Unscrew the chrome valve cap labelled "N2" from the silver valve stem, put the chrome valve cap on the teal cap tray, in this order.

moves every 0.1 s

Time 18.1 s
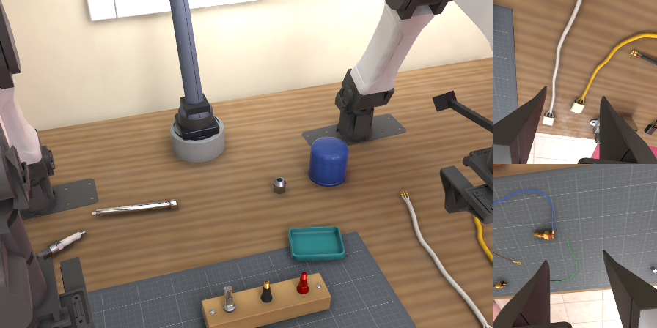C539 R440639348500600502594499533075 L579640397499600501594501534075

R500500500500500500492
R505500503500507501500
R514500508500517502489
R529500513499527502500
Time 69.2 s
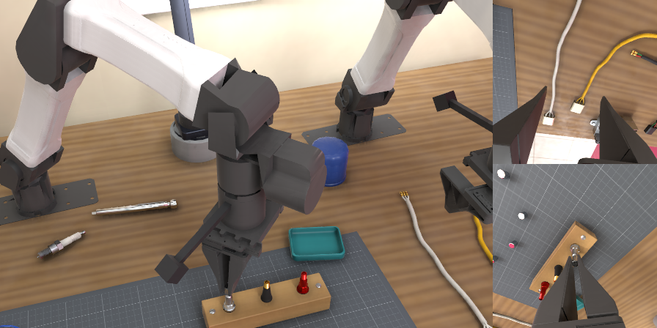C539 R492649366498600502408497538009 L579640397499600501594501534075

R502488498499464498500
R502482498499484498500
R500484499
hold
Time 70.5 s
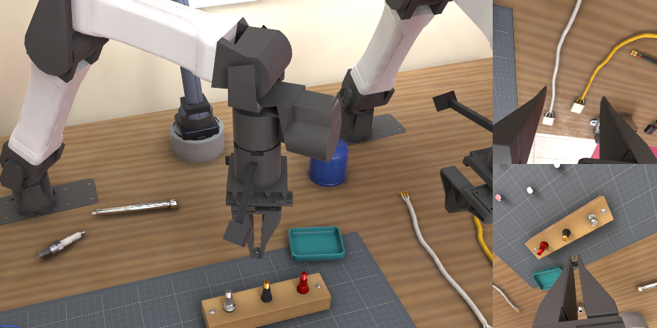C539 R504642376499600501400499508009 L579640397499600501594501534075

R535509539
R534512538
R534516536
R533523533499500501500
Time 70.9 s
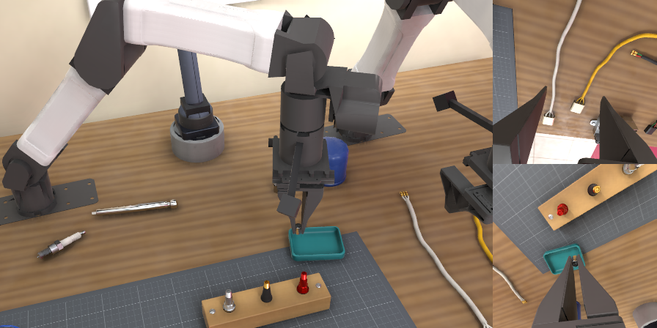C539 R518646390499600501400499508009 L579640397499600501594501534075

R529528530
R517532521
R507532511500500502500
R502523505
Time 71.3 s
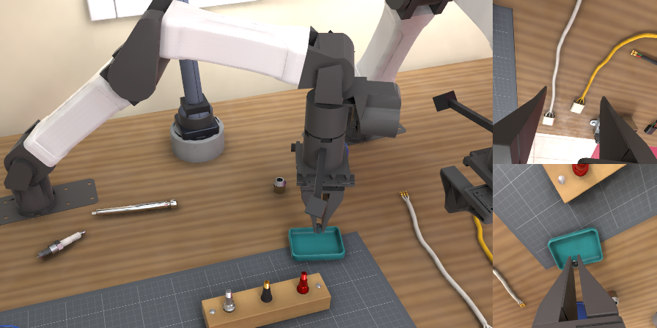C539 R525655399498600501400498508009 L579640397499600501594501534075

hold
hold
hold
R498509501500500501500
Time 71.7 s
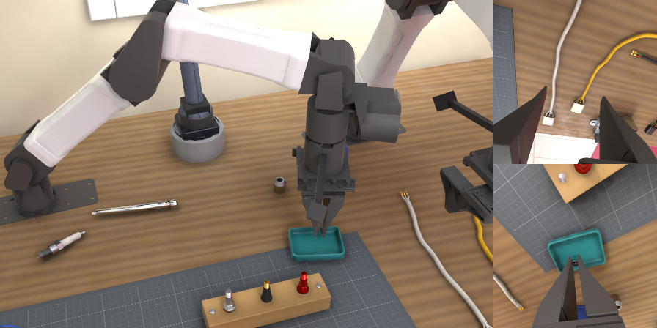C539 R526657399498600501400498508009 L579640397499600501594501534075

R497509501500501500500
R497511502
R500508503
R502504501
